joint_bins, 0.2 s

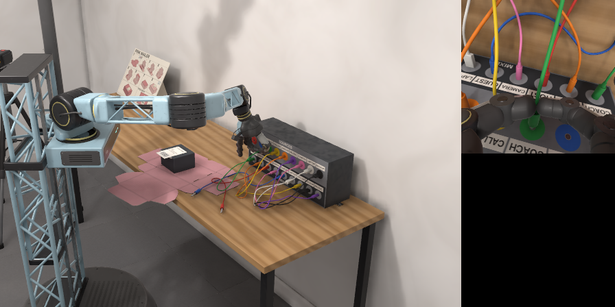R joints 34 80 80 110 -105 67 -52, 759 203 128, 37 9 -92, -64 74 -19, 0, tips 0 -14 157, 30 100 174, 0 8 159, -30 100 174. Torso joints 562. Base. Camera 612 -1929 1112, 1 91 -42, 100 -1 0

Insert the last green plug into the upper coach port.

127 128 127 127 126 127 128 0 128 128 128 128 128 128 128 128 128 128 128 128 128 128 128 128
